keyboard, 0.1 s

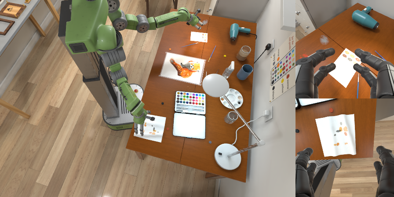R -64 1148 360, 11 99 -3, -30 1 -95, 126, tips 18 -74 147, 18 74 147, -18 74 147, -18 -74 147. L 390 1189 1213, 68 66 32, 43 0 -91, 40, tips 18 28 146, 18 -28 147, -18 -28 147, -18 28 147. Base. Camera 1352, -3 91 41, 100 3 0

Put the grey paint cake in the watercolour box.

B 2 -12 -2.7
